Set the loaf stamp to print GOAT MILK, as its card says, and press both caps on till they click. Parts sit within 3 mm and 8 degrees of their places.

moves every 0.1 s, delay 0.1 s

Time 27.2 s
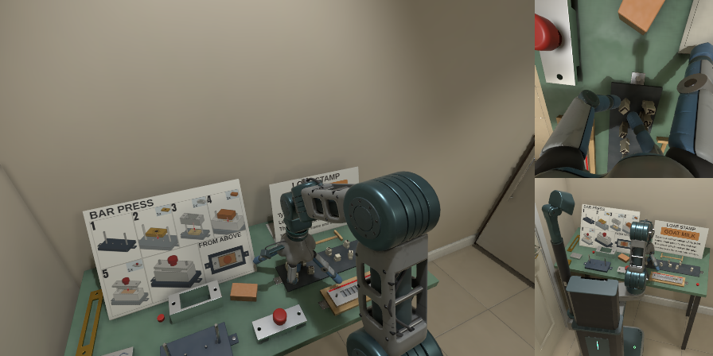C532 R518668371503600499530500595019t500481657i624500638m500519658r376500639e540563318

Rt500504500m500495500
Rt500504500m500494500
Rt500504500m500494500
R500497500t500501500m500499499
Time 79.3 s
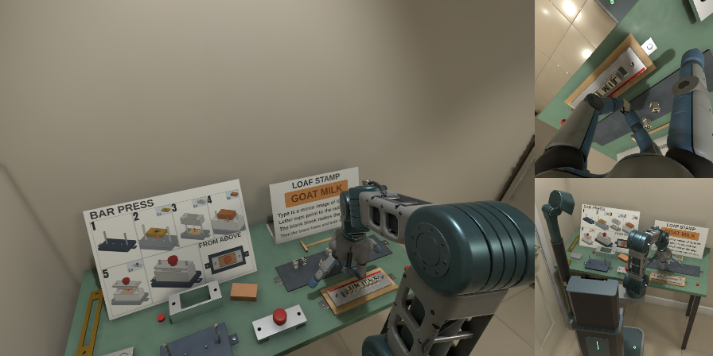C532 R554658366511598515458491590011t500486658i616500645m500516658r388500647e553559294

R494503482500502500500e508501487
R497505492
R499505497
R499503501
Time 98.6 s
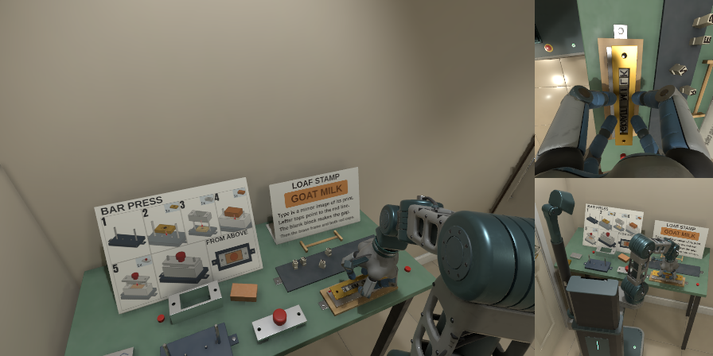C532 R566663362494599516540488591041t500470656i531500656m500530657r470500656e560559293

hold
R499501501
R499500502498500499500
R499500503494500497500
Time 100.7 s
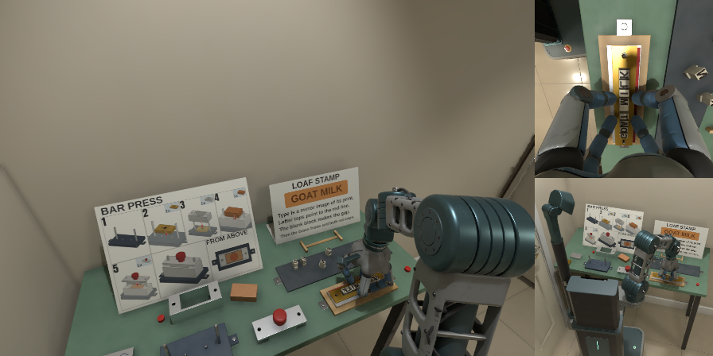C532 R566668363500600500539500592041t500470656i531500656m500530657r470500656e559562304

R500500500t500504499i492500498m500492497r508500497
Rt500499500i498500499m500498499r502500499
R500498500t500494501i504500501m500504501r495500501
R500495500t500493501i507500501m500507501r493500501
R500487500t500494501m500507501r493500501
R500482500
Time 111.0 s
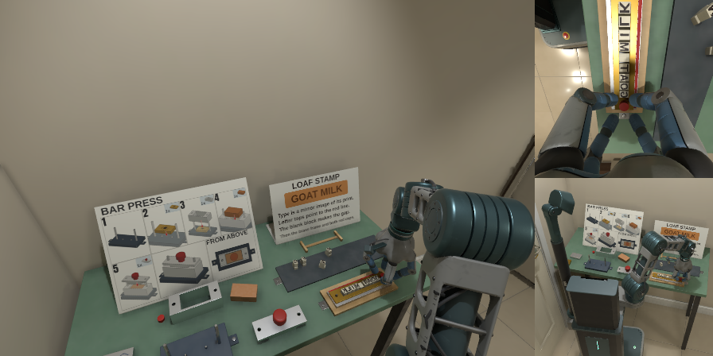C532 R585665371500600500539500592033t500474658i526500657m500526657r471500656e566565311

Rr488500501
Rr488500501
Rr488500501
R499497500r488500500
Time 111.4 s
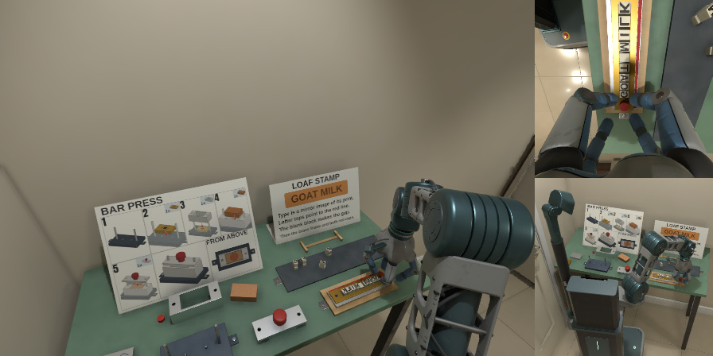C532 R585665371500600500539500592033t500474658i526500657m500526657r457500658e566565311

R499492500r492500500
R498480500
R495469499
R485462497500498500500
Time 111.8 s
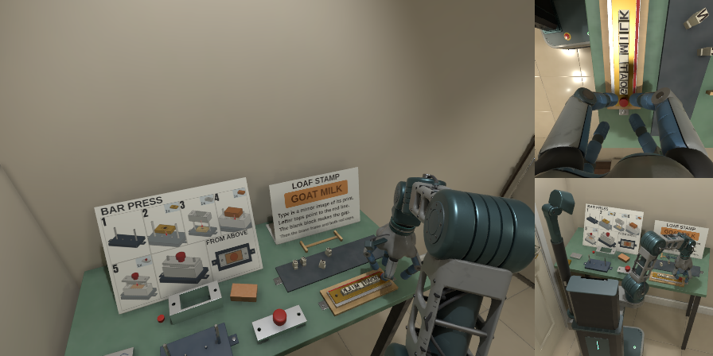C532 R584659371500600500539500592033t500474658i526500657m500526657r449500658e565564309

R474461495501497500500
R459469493504496501500
R447480490506494502500
R440490488508493502500
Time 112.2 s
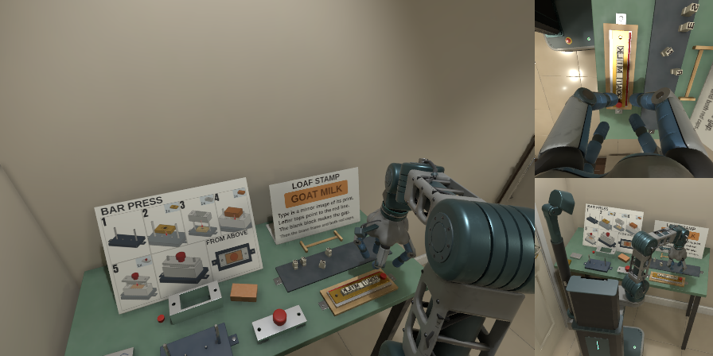C532 R571645368499600505535496594033t500474658i526500657m500526657r449500658e559560299

R437497487510493503500
R435500486512493503500e501500464
R435500486512493503500
R436500486512493503500
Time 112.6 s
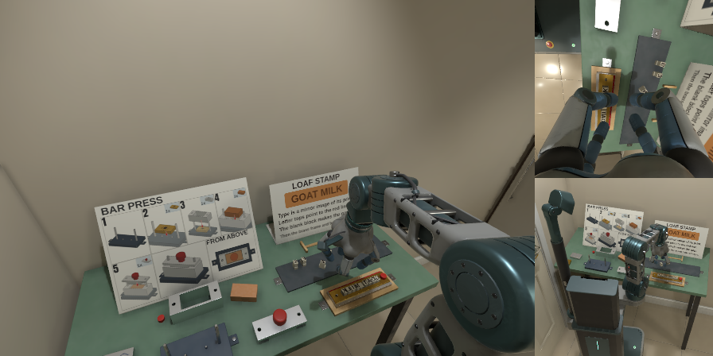C532 R540643363495597522524479595033t500474658i526500657m500526657r449500658e557559280

R435501487512492503500
R436501487511492502500
R436500487509493501500e510498522
R436500488506493499500e495493534
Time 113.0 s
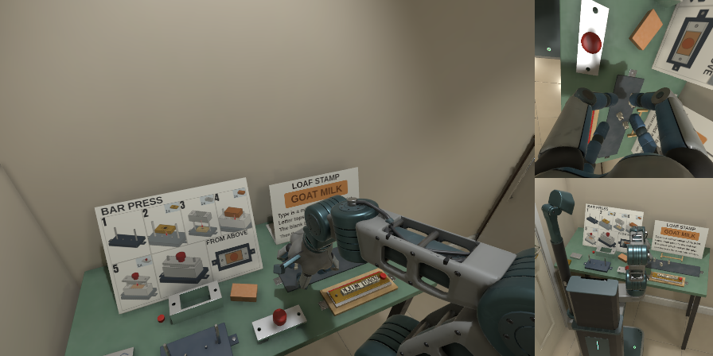C532 R516643358490593536516466593033t500474658i526500657m500526657r449500658e563561279

R435500486503493498500
R434500488500493498500
R435501488498493497500
R436500488495493496500
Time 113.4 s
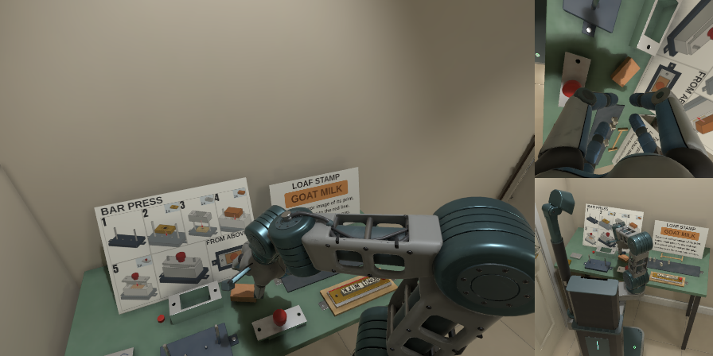C532 R489643353490592538506463593033t500474658i526500657m500526657r449500658e556559294

R435500489492493496500
R435500490490493496500
R436500489489493495500
R436500489489493495500
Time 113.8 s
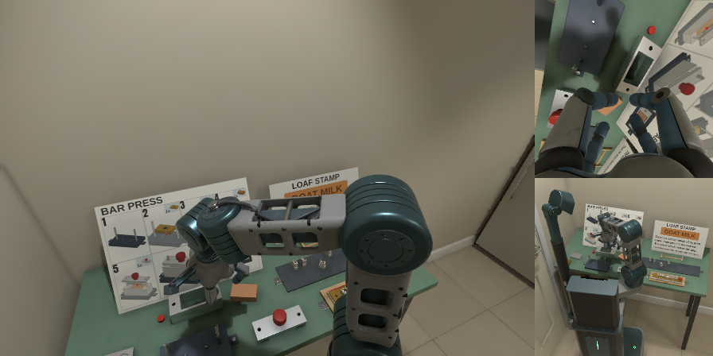C532 R458643347494597523493477597033t500474658i526500657m500526657r449500658e526560309

R435500489489493496500
R435500490489493497500
R437500490489493497500
R442501490491493498500
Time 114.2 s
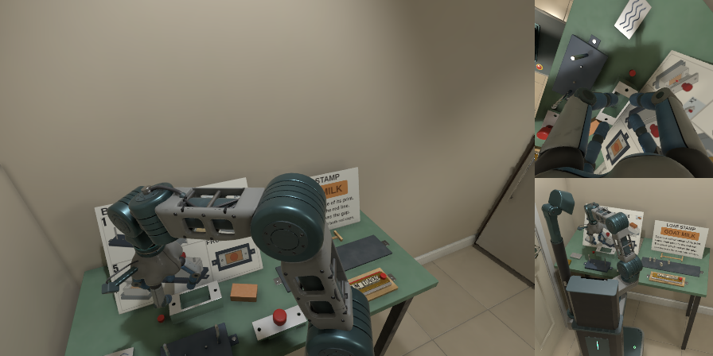C532 R434643342498600508483492598033t500474658i526500657m500526657r449500658e505564315

R449503491494494499500
R462508493497496500500e465518507
R474515496499497501500
R487525498
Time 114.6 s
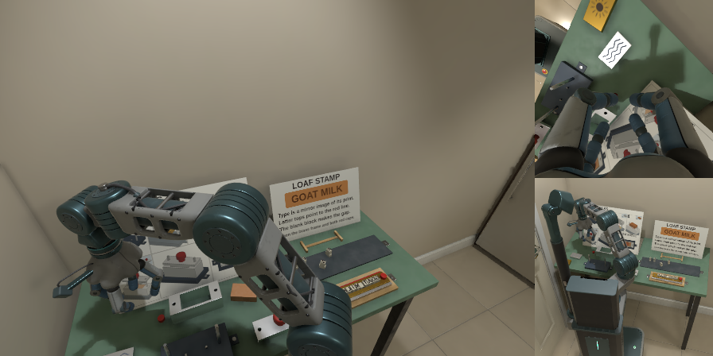C532 R414646338501600500475500597033t500474658i526500657m500526657r449500658e484571320

R495532500500500501500
R500535500
R501533500
R501526500
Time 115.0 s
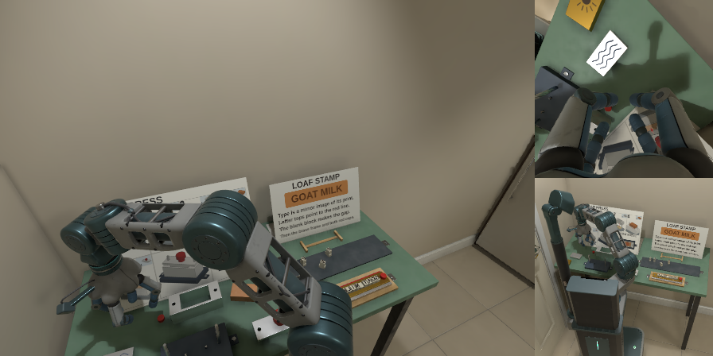C532 R412661338501600500475500597033t500474658i526500657m500526657r449500658e479576321

R500518500
R500509500
hold
R501501500
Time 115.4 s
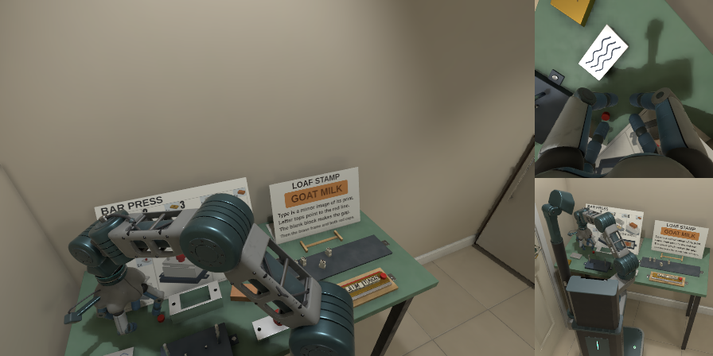C532 R412666338500600500475500597033t500474658i526500657m500526657r449500658e478577321

hold
R500500500
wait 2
R500501500
R501503500
R502506501
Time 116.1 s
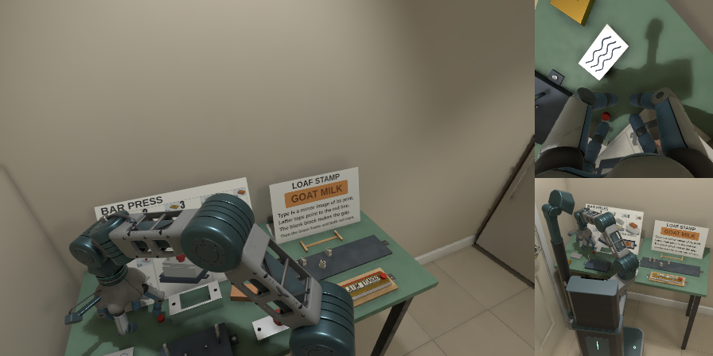C532 R412666338500600500475500597033t500474658i526500657m500526657r449500658e478577322

R503508501
R503508501
R502506500
R501503500
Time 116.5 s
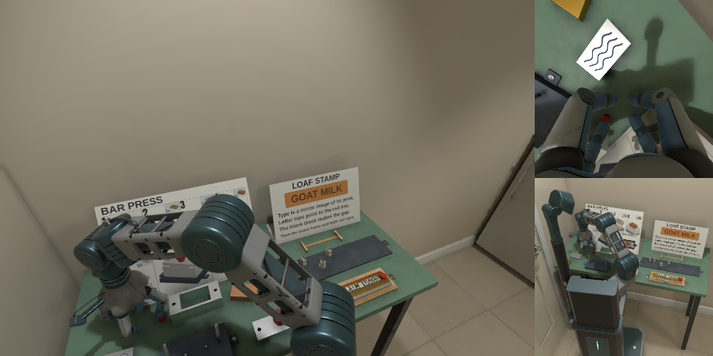C532 R413669338500600500475500597033t500474658i526500657m500526657r449500658e478578322

hold
hold
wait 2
R500501500
R500503500
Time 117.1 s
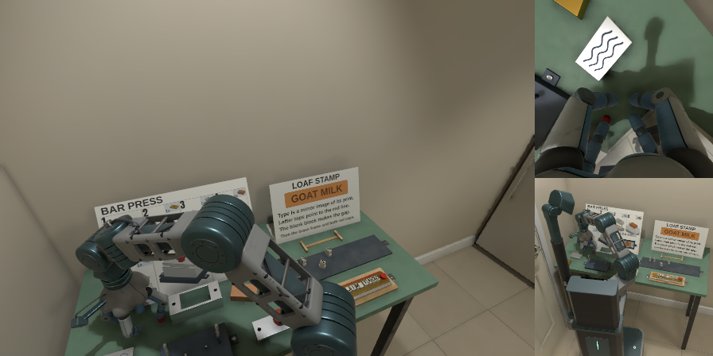C532 R413670338500600500475500597033t500474658i526500657m500526657r449500658e478578322

R500504500
R500504500
R500504500
R500500500r499500500
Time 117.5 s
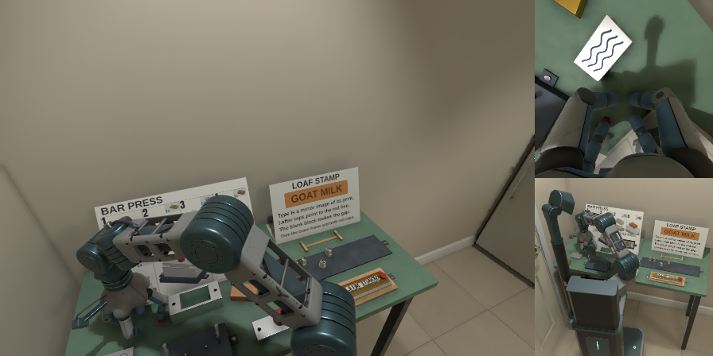C532 R413671338500600500475500597033t500474658i526500657m500526657r449500657e477579322

hold
hold
hold
hold
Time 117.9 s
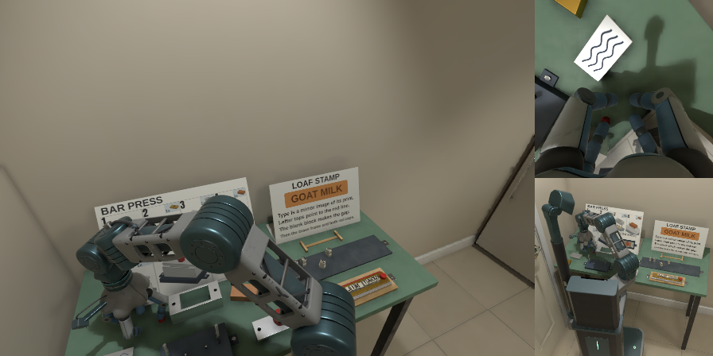C532 R413671338500600500475500597033t500474658i526500657m500526657r449500657e478578322

hold
R500501500r499500501
R499502500
R497502499
R495502497
R492502495r502500500
R489502493r505500499
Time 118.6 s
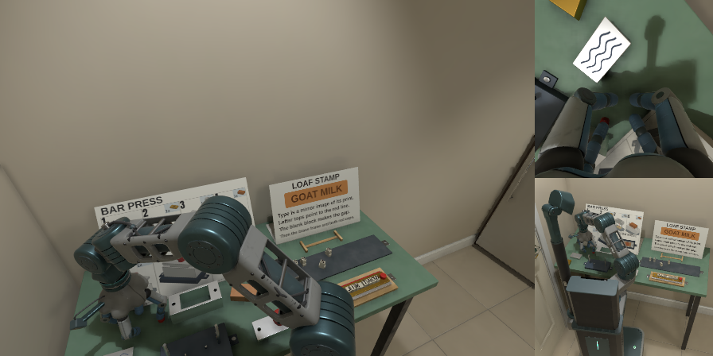C532 R412671338501600501475500597033t500474658i526500657m500526657r446500658e476579322

R488502494r508500499
R490502495r509500498
R494501497r509500498
R497500499r506500499
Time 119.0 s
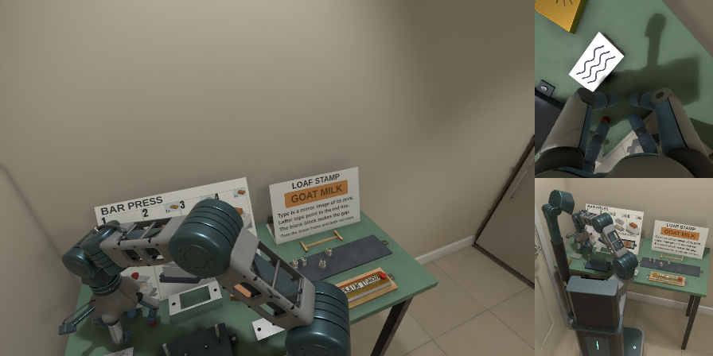C532 R408671336501600500475500597033t500474658i526500657m500526657r450500657e473580321

R499497500r500500501
R499494500r495500502
R500495500r494500501
hold
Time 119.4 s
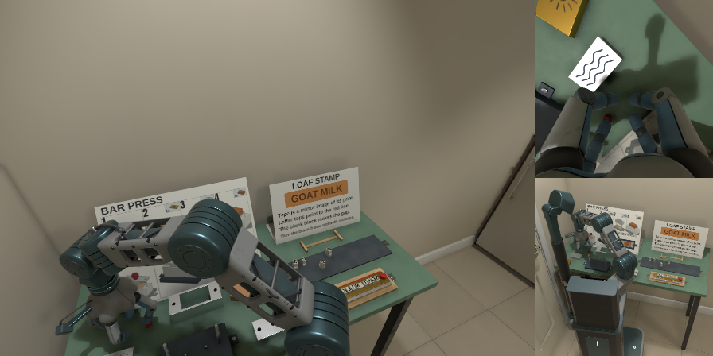C532 R407670335500600500475500597033t500474658i526500657m500526657r453500657e473580321

Rr497500500
hold
R500499500r506500500
R501497500500501500500r512500500
R503495501500504500500r512500500
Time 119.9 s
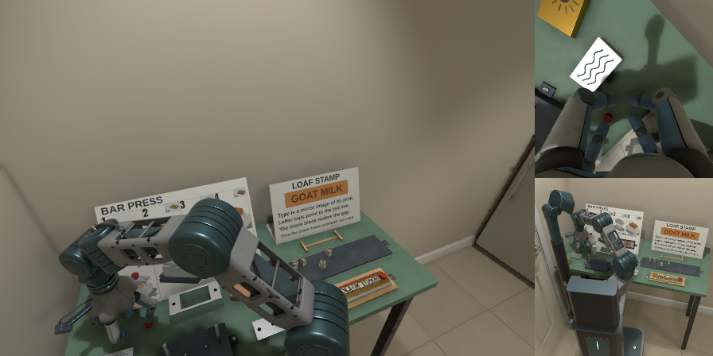C532 R407670335500600500475500597033t500474658i526500657m500526657r452500657e474579321

R508490502499512500500r512500500
R513486503499519500500r512500500
R518488505500526500500r512500500
R520493505500530500500t500502499i497500499m500497499r501500499
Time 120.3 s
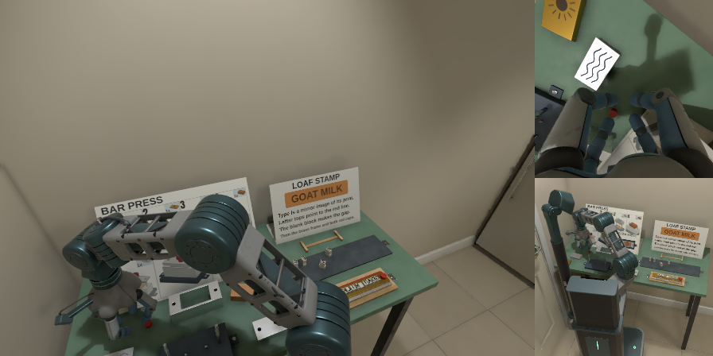C532 R410666336500600500491500600033t500474658i526500657m500526657r465500657e477577321

R519497505500528500500t500500499i501500500m500501500r505500500
R516498504500523500500t500499500i501500500m500501500
R510499502500515500500
R505500501500508500500
